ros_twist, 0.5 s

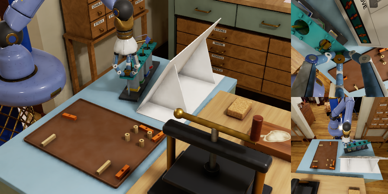R 485 191 929, 0 0 -100, 46 -89 0, 24, tips 0 -21 145, 18 10 146, -17 10 146. Base. Camera 1264 -802 1660, -48 68 -56, 83 56 -3

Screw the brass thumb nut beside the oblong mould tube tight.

twist: {linear: {x: 0.000, y: 0.002, z: 0.001}, angular: {x: 0.01, y: 0.00, z: -2.05}}
gripper: {position: 0.009}
thumb: {thumb_x: 0.000, thumb_y: 0.000, thumb_z: 0.000}
index: {index_x: 0.000, index_y: 0.000, index_z: 0.000}
middle: {middle_x: 0.000, middle_y: 0.000, middle_z: 0.000}
cmd_vel: {linear: {x: 0.000, y: 0.000}, angular: {z: 0.000}}
